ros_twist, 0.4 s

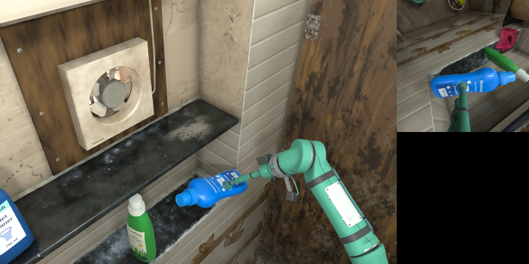R 423 345 204, 33 63 -70, -61 71 35, 0. Camera -314 456 1009, 78 -2 -62, -3 -100 1

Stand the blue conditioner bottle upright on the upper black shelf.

twist: {linear: {x: -0.054, y: -0.069, z: 0.209}, angular: {x: 0.63, y: 0.13, z: -0.17}}
gripper: {position: 0.000}
